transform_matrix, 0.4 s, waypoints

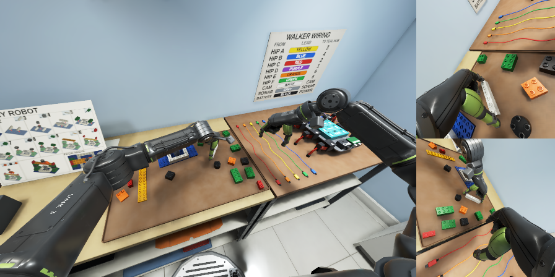R 477 -315 164, 0 1 -100, 67 75 0, 51, tips 15 2 124, 15 92 126, 6 44 74, -10 40 66, -22 39 59. L 573 -98 27, -1 0 -100, -90 44 0, 71, tips 15 13 123, 15 -103 125, 6 -44 74, -10 -40 66, -21 -39 59. Base. Camera 106 -13 548, 72 -8 -68, -12 -99 0
right matrix: -0.746 0.666 -0.004 0.477 0.666 0.746 0.007 -0.315 0.008 0.003 -1.000 0.164; gripper: 0.051; thumb: 0.015 0.002 0.124; index: 0.015 0.092 0.126; middle: 0.006 0.044 0.074; ring: -0.010 0.040 0.066; little: -0.022 0.039 0.059
left matrix: -0.438 -0.899 -0.006 0.573 -0.899 0.439 -0.005 -0.098 0.007 0.003 -1.000 0.027; gripper: 0.071; thumb: 0.015 0.013 0.123; index: 0.015 -0.103 0.125; middle: 0.006 -0.044 0.074; ring: -0.010 -0.040 0.066; little: -0.021 -0.039 0.059
base: 0.000 0.000 0.000

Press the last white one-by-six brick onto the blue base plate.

right matrix: -0.746 0.666 -0.004 0.477 0.666 0.746 0.007 -0.315 0.007 0.003 -1.000 0.164; little: -0.021 0.039 0.059
left matrix: -0.438 -0.899 -0.004 0.573 -0.899 0.438 -0.005 -0.098 0.007 0.001 -1.000 0.024; gripper: 0.065; thumb: 0.015 0.008 0.125; index: 0.015 -0.098 0.126; little: -0.022 -0.039 0.059
